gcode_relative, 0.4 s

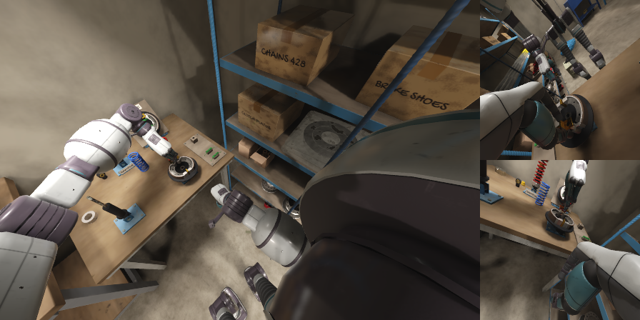R 395 -132 766, 1 0 -100, 99 -10 1, 19, tips 21 30 153, 23 85 155, 9 54 93. L 707 -48 857, 7 -23 -97, 95 32 -1, 6, tips 21 -40 153, 24 -77 155, 9 -56 79. Base. Camera 125 -42 1506, 46 -34 -82, -59 -81 0

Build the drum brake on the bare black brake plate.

T1 G91 G1 X0.0 Y0.0 Z0.0 A0.0 B0.0 C0.0 S19.2
T2 G91 G1 X3.3 Y-2.0 Z-9.1 A0.2 B0.4 C-0.6 S0.0
